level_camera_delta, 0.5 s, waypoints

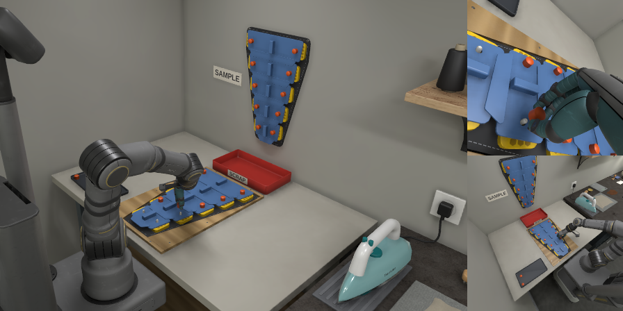R -140 750 1154, 0 100 0, -26 0 96, 9, tips 12 27 104, 18 50 105, 4 47 105. Base. Camera 809, 2 44 90, 100 -4 0

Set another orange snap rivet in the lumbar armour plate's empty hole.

R502522502500499500491t501507498i499495499m500499501 B500500500
